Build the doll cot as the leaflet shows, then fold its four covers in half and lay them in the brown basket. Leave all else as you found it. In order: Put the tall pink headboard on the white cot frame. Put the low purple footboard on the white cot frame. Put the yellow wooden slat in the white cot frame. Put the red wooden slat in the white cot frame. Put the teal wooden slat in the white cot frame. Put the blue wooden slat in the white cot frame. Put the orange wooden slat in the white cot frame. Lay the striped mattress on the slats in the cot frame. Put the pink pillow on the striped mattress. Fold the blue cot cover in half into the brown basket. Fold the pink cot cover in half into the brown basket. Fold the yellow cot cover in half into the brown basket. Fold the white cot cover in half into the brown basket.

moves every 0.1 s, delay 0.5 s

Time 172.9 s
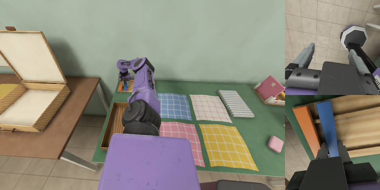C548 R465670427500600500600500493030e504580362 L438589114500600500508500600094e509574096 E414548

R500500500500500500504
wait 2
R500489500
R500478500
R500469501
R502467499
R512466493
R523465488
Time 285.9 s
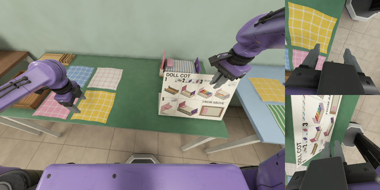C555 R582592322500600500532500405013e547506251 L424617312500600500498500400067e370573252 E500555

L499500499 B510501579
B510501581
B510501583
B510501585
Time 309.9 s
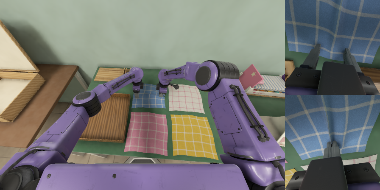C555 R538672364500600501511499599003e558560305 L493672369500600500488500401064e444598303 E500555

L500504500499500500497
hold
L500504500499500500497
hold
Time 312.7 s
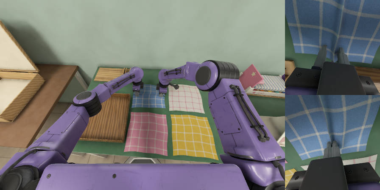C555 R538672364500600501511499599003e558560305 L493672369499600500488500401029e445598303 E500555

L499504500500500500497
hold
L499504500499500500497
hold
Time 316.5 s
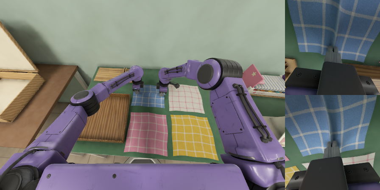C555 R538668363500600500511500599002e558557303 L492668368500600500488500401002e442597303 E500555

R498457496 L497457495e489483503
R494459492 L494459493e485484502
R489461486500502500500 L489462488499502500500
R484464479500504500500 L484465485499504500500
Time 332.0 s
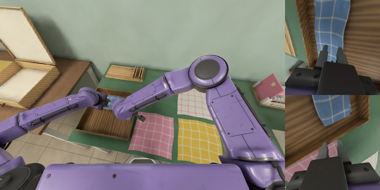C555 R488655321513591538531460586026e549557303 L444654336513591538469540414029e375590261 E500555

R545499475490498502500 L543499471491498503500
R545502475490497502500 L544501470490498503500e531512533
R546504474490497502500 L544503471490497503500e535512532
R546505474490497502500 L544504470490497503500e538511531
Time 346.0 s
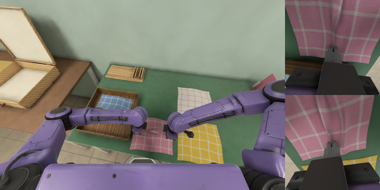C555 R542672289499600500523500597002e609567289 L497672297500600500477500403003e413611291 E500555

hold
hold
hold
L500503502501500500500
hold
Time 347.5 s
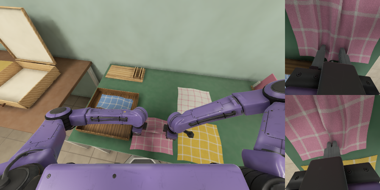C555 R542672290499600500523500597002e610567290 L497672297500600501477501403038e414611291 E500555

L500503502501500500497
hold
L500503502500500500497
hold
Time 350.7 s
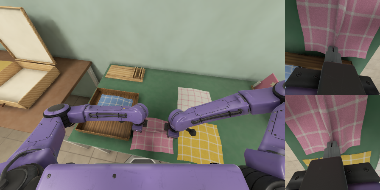C555 R542664290499600500519500598002e611563287 L497664298500600500481500402003e413607293 E500555

R500455524499497500500 L499455519500497500500e501470509
R492459519500497500500 L491459514500497500500e495470505
R482465513500497499500 L482465509500497500500e484476499
R470475506 L470475504e475483492
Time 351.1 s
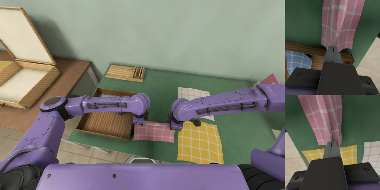C555 R543652296499600500516500599002e615555281 L498652303499600500484500401003e415599297 E500555

R463484502 L464484500e467490486
R471492499 L471492500
R484497499500500501500 L484497499
hold
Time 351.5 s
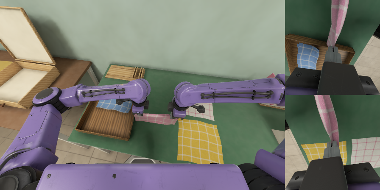C555 R542635305499600500512500599002e616549276 L497635310500600500488500401003e415589300 E500555

hold
hold
hold
hold
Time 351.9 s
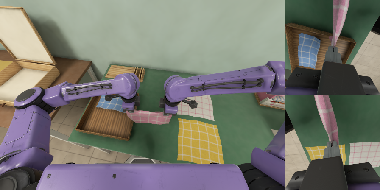C555 R533630305500600500510500599002e607542282 L487630310500600500489500401003e406585297 E500555

hold
R501500500
hold
hold
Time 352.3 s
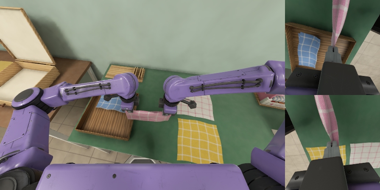C555 R531630305499600500511500599002e606542283 L486630310499600500489500401003e404585297 E500555

hold
hold
hold
hold
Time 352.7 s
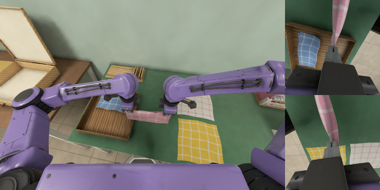C555 R532630305499600500511500599002e606542283 L486630310500600500489500401003e404585296 E500555

hold
hold
hold
hold
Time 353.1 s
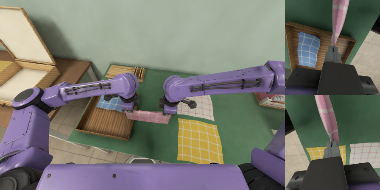C555 R532630305499600500511500599002e606542283 L486630310500600500489500401003e405585296 E500555

hold
R482499498 L482500498
R463499495e466493520 L463500496e467501478
R447499493500501500500e452491526 L448499494500501500500e456501468
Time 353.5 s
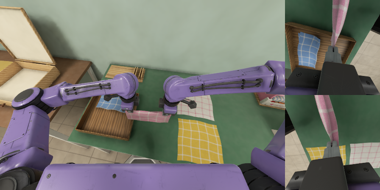C555 R532630305499600500511500599002e606542283 L486630310500600500489500401003e404585296 E500555

R442499491e448493524 L442499493e455500462
R442499491e447494521 L443499493e457498458
R445499491500501501500e447496517 L445500493499501501500e459496454
R445499491e446498514 L446499493e462493451
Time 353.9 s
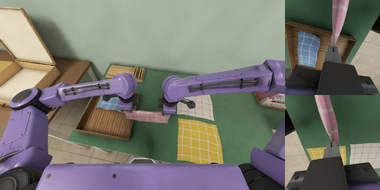C555 R530630305499600500511500599002e605542283 L485630310499600500489500401003e403584296 E500555

R444499491500501501500e446499511 L445499493500501501500e465491449
R443500489500501501500e446501508 L445500492500502501500
R444501487500502500500e447502504 L445501490500502500500
R445502485500502501500e448504501 L446502489500503500500
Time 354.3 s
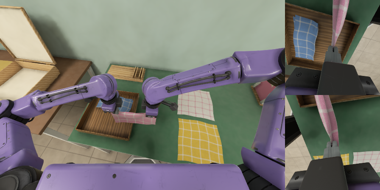C555 R513629303500600500512500599002e589539292 L468629308500600500488500401003e388584283 E500555

R446502485501503501500e449505498 L446502488
R446501484e450507496 L446501489500502501500
R449502485500502501500 L448502489500502501500
R463506488500502501500 L463506491
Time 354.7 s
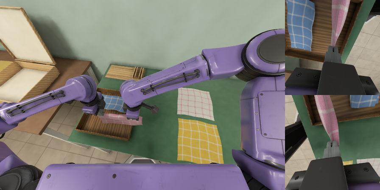C555 R493629300500600500513500599002e569538296 L448629306500600500487500401003e375582266 E500555

R481510493 L481510493
R495514497 L495515496
R501518500 L501517499499500501500
R502523501497500500500 L501523501497500501500
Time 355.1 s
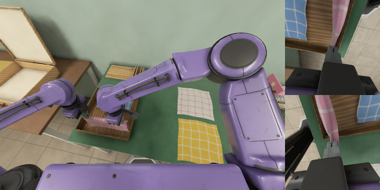C555 R472630294500600500516500599002e551540296 L427630302500600500484500401003e368575245 E500555

R500527502494499501500 L500526503494500501500
R500526507491500501500e505527513 L501526506492500501500
R502522512490500502500e509531515 L502522512490500502500
R504517518489500502500 L504517517489500502500
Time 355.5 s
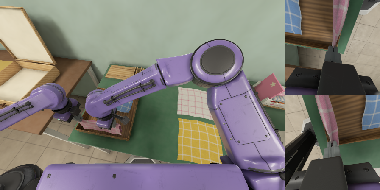C555 R465633292499600500518500598002e542542295 L420633300500600500483500401003e368572235 E500555

R505516521489500502500 L505515522489500502500
R505516525488500502500 L505516525488500502500
R505519526487500503500 L504519527487500502500
R505522528486500503500 L504521528486500503500
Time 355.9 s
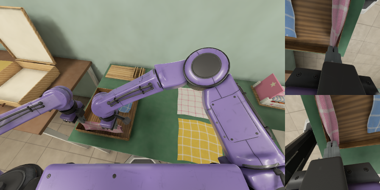C555 R465642293498600493517507598002e541548298 L420642301498600493483493402002e368574240 E500555

R505524529486500503500 L505524528486500503500
R505526528486500502500 L506525527486500503500
R505526526486500502500 L505525526487500503500e529521540
R504525523486500502500 L504524523487500503500
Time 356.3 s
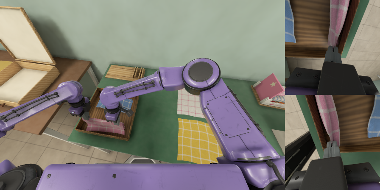C555 R466648300496598479517521596002e544559302 L422648308496598479483478404002e370581254 E500555

R504522520486500503500 L504522520487500502500
R503519517487500503500 L503519517487500502500
R503516513489500502500 L503515513489500502500
R502511508493500501500 L501510508493501502500
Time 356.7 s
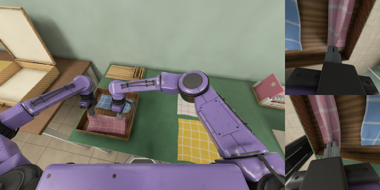C555 R468655309493593465516536592002e545572304 L423655316494593464484463408002e378588269 E500555

hold
R500501500
hold
hold
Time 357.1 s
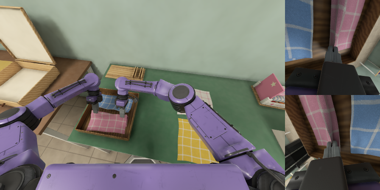C555 R469663317490584447514554583002e540585301 L424663325491584447485446417002e389594282 E500555

hold
hold
R499493497504500499500 L500493497504500499500
R498485493509500498500 L499485493510500498500
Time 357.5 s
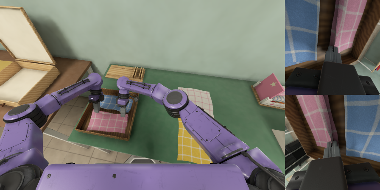C555 R470665318490582444514557581002e535591298 L425665326489582444486443419002e394595286 E500555

R498475488515500498500e527461517 L498475488515499497500
R498468484518500497500e526454514 L498468484518499497500
R498461484519500497500 L498462484519500497500
R499457486519500497500 L498457487519500497500
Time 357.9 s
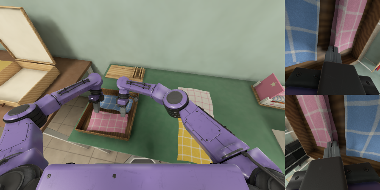C555 R470665318490582444514557581002e535591298 L425665326489582444486443419002e394595286 E500555

R499454491519500497500 L499454492519500496500
R501453496519500497500 L500453497519500496500
R503454502519501497500e504450490 L503454503518501496500
R508456507518502497500e506456489 L508456511517502497500e493489484
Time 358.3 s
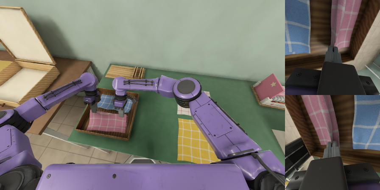C555 R469657315492591459516541590002e543579303 L424657322492591460484459410002e384591277 E500555

R515464516514503497500 L516463522514504497500
R522473525511504497500 L523473533511505498500
R529484535506505498500 L530483543507506499500
R533491540503506499500 L535491549503506499500
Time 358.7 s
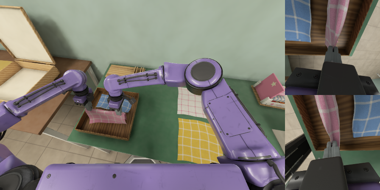C555 R469641312496598482517519597002e547559303 L424641320496598482483482403002e375583265 E500555

R536496541501506500500e525503505 L538497550501506500500e534510550
R536499540500506500500e524506505 L538499548501505500500e538510547
R532500534500505499500e520507505 L534500541501504500500
R525500527500504499500 L528500533501504500500
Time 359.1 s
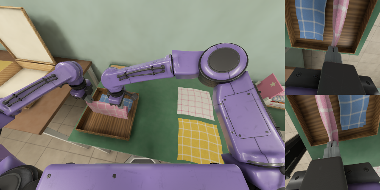C555 R473630317498600498521503598002e550546300 L428630326499600497479497402002e374581264 E500555

R515500516 L517500520
L508501509
R502500502
hold
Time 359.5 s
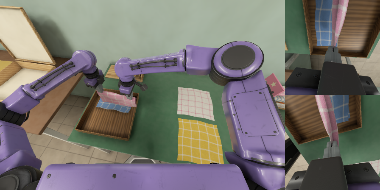C555 R486628331499600500528501596002e559546300 L442628344499600499472499404002e385584280 E500555

L500500500
hold
hold
B500500501
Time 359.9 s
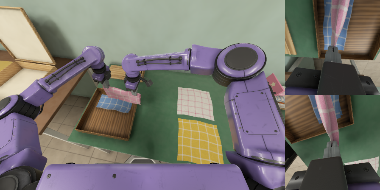C555 R491628337499600500531500595002e562548301 L447628351499600500469499405002e393585288 E500555

B500500510
B500500527
L498500499 B500500544
R497500499 B500500552
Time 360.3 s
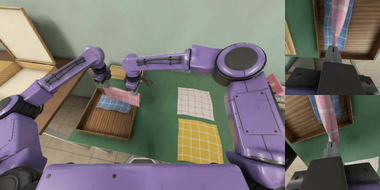C555 R491628337500600500531500595002e562548301 L448628351499600500469499405002e393585288 E500555

L497500499 B500500549
B500500536
B500500517
R504499501 L504499501
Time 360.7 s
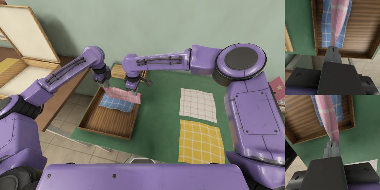C555 R491628337499600500531500595002e563548300 L447628351499600500469499405002e394585290 E500555

hold
hold
hold
R499500499
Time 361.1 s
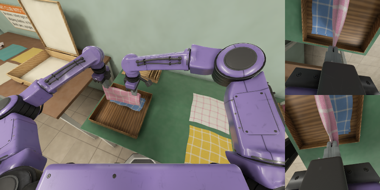C555 R491628337500600500531500595002e564548301 L448628351500600500469500405002e394585289 E500555

hold
hold
hold
hold
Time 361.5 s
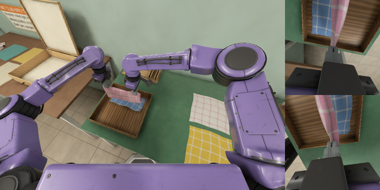C555 R491628337499600500531500595002e562548301 L447628351499600500469499405002e393585288 E500555

hold
hold
hold
hold
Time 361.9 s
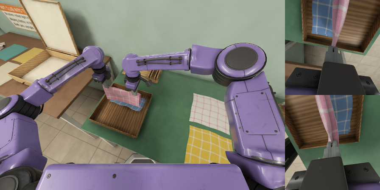C555 R491628337500600500531500595002e562547301 L447628351499600500469499405002e393585289 E500555

hold
hold
hold
hold
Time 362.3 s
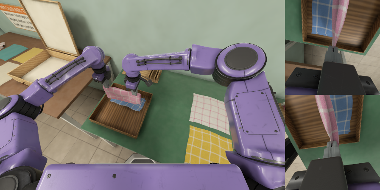C555 R491628337500600500531500595002e563547301 L448628351499600500469499405002e393585289 E500555

hold
hold
hold
hold
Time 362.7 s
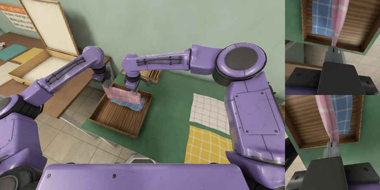C555 R491628337500600500531500595002e563547301 L448628351499600500469499405002e393585289 E500555

hold
hold
hold
hold
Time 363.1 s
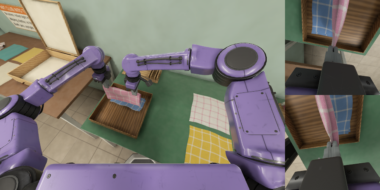C555 R491628337500600500531500595002e562548301 L447628351499600500469499405002e393585289 E500555

hold
hold
hold
hold
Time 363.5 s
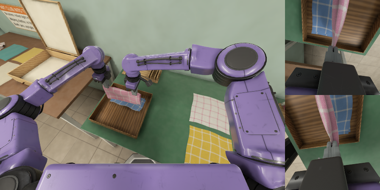C555 R491628337500600500531500595002e563547301 L447628351499600500469499405002e393585289 E500555

hold
R505500510 L505500510
R510500521500501500500 L511500522500501500500
R516501533500502500500 L517500536
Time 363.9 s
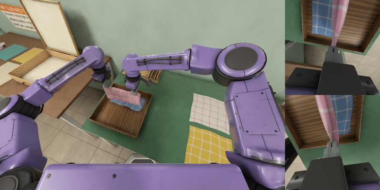C555 R491628337500600500531500595002e563547301 L447628351499600500469499405002e393585289 E500555

R519502541 L520501544501502500500e540501527
R520502544500502500500 L521502547501502500500e546502527
R519503542501502500500 L520503545501502500500e548501524
R515505535 L516505538e544501519
R511508527 L512507529e535501513
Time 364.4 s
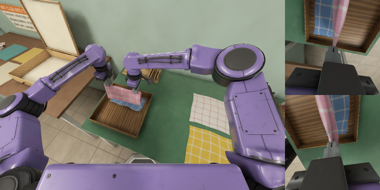C555 R493628341500600500531500595002e563548302 L450628356499600499468499405002e396585291 E500555

R507511518 L507512518
R503516510 L503516510502500500500
R501522503503500499500 L501522503504500499500
R499526498506500498500 L500526499506500498500
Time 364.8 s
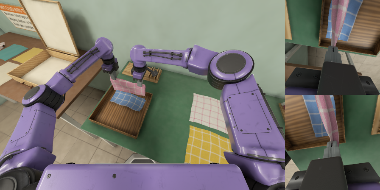C555 R499629355499600499534501594002e562553303 L456629371499600498466498406002e411584300 E500555

R498525493508500497500e503501500 L498526494509500497500
R496521489510500497500e503495499 L496522489510500496500
R494517484511500496500e501491498 L494518484511500496500
R492515480512500496500 L492515479511500496500
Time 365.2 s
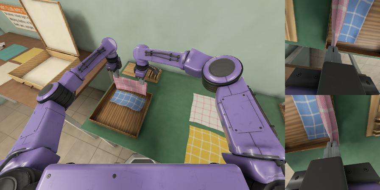C555 R502633362499600500534500594002e560558304 L459633377499600500466499406002e420585303 E500555

R491516475512500496500 L491516476512500496500e460517471
R491518473513500496500 L491518473512500495500e460516467
R491521472513500495500 L491522473513500495500e462516464
R491523473513500495500 L490524473513500495500e464513462
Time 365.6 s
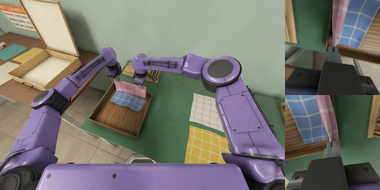C555 R501642359503599510534490594002e560559304 L458642375503599510466510407002e413590299 E500555

R491525473513500495500 L491525473513501495500e468511462
R491525475514500495500 L491525474513501495500
R493524477514500495500 L492524477514500495500
R494522480514500495500e468507493 L493523480514500495500
